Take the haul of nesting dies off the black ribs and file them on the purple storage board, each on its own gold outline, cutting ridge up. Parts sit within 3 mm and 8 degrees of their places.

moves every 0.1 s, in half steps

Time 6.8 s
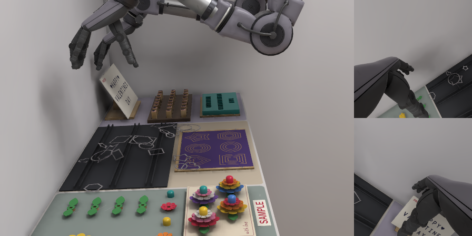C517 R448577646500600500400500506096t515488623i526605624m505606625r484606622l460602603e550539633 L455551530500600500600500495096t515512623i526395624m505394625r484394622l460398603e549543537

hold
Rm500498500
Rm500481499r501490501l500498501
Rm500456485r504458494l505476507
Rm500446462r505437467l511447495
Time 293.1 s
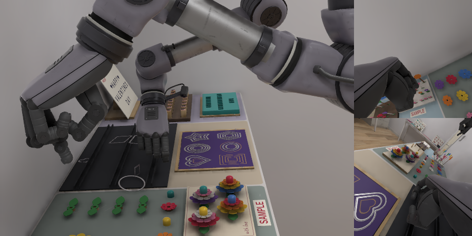C517 R483618543500600500500500400005t515532609i522561610m505544574r489541566l473537560e550532564 L462554393500600500599500512000t521456580i520453625m505456574r489460566l473463559e556541412

R491500514
R491500510
R494500506
R494500505
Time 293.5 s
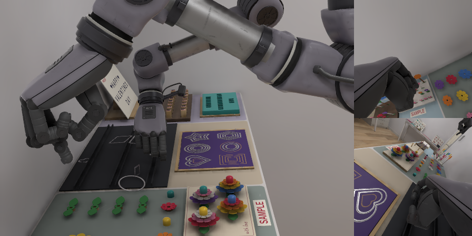C517 R481618545500600500500500400005t515532609i522561610m505544574r489541566l473537560e548532565 L462554393500600500599500512000t521456580i520453625m505456574r489460566l473463559e556541412

R493500502
R494500500
R494500498
R494500498
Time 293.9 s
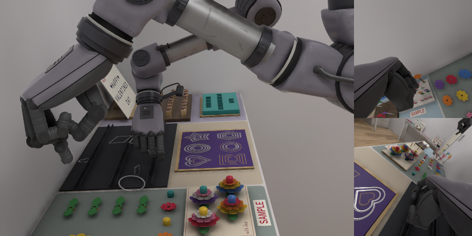C517 R480618545500600500500500400005t515532609i522561610m505544574r489541566l473537560e547532565 L462554393500600500599500512000t521456580i520453625m505456574r489460566l473463559e556541412

R494500500
R494500498
R495500496
R495498496
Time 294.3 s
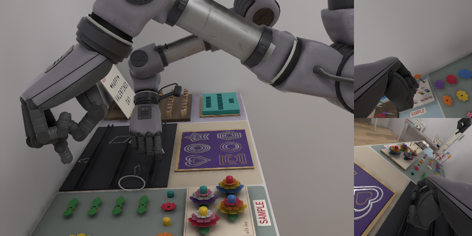C517 R478618545500600500500500400005t515532609i522561610m505544574r489541566l473537560e546533564 L462554393500600500599500512000t521456580i520453625m505456574r489460566l473463559e556541412

R494498498
R496498499
R497498497
hold
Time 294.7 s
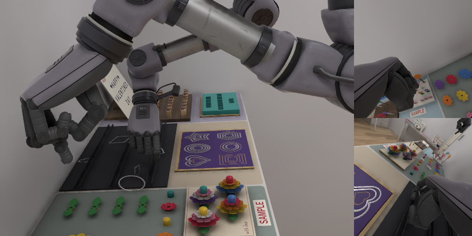C517 R477618544500600500500500400005t515532609i522561610m505544574r489541566l473537560e545533564 L462554393500600500599500512000t521456580i520453625m505456574r489460566l473463559e556541412

hold
hold
R496494499500510500500t500498500i500502500
R495488496500522500500t500497500i500503500
R493488496500536500500
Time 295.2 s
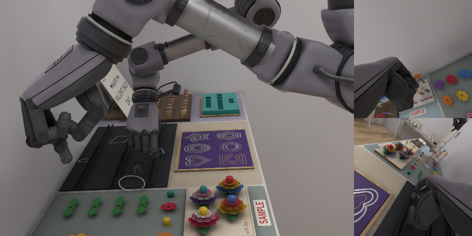C517 R477617544500600500491500400007t515531609i522562610m505544574r489541566l473537560e547532565 L462554393500600500599500512000t521456580i520453625m505456574r489460566l473463559e556541412

R489488496500552500500
R487490494500564500500
R490494493499572502500
R490496493499576502500
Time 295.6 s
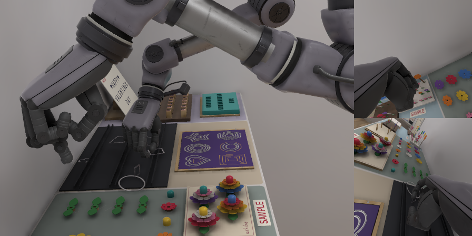C517 R474615543500600500448500415009t515529609i522564610m505544574r489541566l473537560e556530565 L462554393500600500599500512000t521456580i520453625m505456574r489460566l473463559e556541412

R490496493502576501500
R490498493502576501500
R490500491501576502500
R490500491501578502500
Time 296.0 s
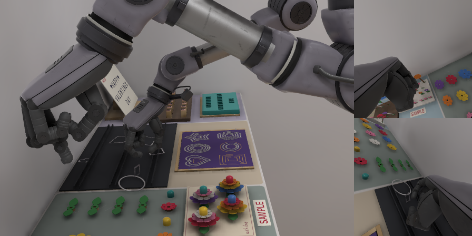C517 R472614542500600500410500457009t515529609i522564610m505544574r489541566l473537560e566532552 L462554393500600500599500512000t521456580i520453625m505456574r489460566l473463559e556541412

R491500489502578501500
R491502489502578501500
R489502488502578501500
R491504489502576501500
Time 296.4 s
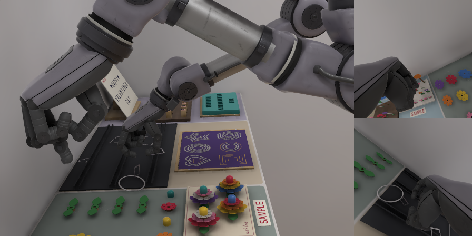C517 R470614540500600499401500515009t515529609i522564610m505544574r489541566l473537560e568535533 L462554393500600500599500512000t521456580i520453625m505456574r489460566l473463559e556541412

R491504489502574501500
R493506489502568501500
R493506489502560501500
R495508494500546500500
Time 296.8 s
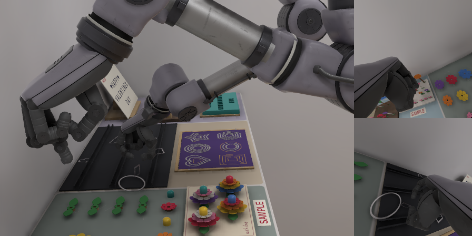C517 R468615537500600500421500561009t515529609i522564610m505544574r489541566l473537560e563536521 L462554393500600500599500512000t521456580i520453625m505456574r489460566l473463559e556541413

R497510497500532500500
R501506498500516500500
hold
hold
